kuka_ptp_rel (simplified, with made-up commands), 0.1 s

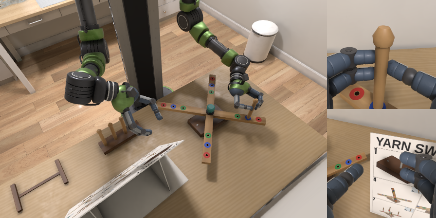R joints 10 21 98 68 -105 49, 662 -139 302, 64 51 -57, 62 -79 0, 47, tips 0 -33 146, 12 31 146, -12 32 147. L joints 21 -2 83 89 -58 -6, 641 292 147, 99 5 -10, 5 -100 -4, 8, tips 0 13 129, 12 -13 130, -12 -13 130. Torso joints 677. Base. Camera 1039 -211 874, -58 17 -80, 33 94 -4

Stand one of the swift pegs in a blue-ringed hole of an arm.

R: GRIP(47.0)
L: PTP_REL {A1 0.00, A2 0.07, A3 -0.38, A4 0.20, A5 0.00, A6 -0.37}
L: GRIP(0.0)
